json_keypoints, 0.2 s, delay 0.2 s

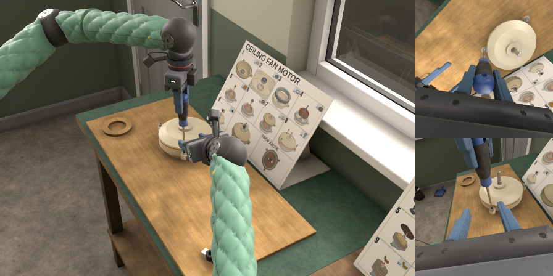R 735 -26 163, 2 91 -41, 100 -3 0, 52. L 750 57 226, 0 0 -100, 76 65 0, 32. Base. Camera 259 -941 936, 40 70 -60, 87 -50 0
{"right": {"points": [732.3, -136.1, 211.8, 699.4, -25.6, 163.0, 771.2, -27.4, 163.3]}, "left": {"points": [750.0, 57.3, 345.6, 770.4, 74.3, 225.7, 730.5, 40.4, 225.5]}, "base": [0.0, 0.0, 0.000]}

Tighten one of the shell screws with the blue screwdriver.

{"right": {"points": [732.9, -136.0, 211.4, 699.9, -25.4, 162.6, 771.7, -27.3, 162.8]}, "left": {"points": [751.5, 56.8, 348.0, 762.4, 75.4, 228.0, 740.2, 38.6, 228.0]}}
